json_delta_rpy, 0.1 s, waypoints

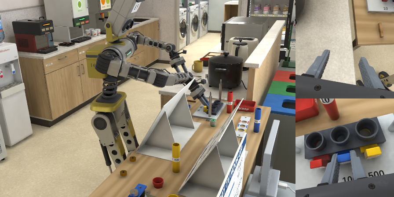R 561 97 33, 63 -15 -77, -23 -97 0, 23. L 377 403 125, 50 -27 -82, -47 -88 1, 61. Base. Camera 645 -1723 804, -23 90 -37, 97 23 -4

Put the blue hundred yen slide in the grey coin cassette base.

{"right": {"rotation": {"roll": 0.0, "pitch": 0.0, "yaw": 0.6}, "grip": 0.29}, "left": {"position": {"x": 0.6, "y": 0.0, "z": -0.3}, "rotation": {"roll": 0.0, "pitch": -0.1, "yaw": 0.1}}}
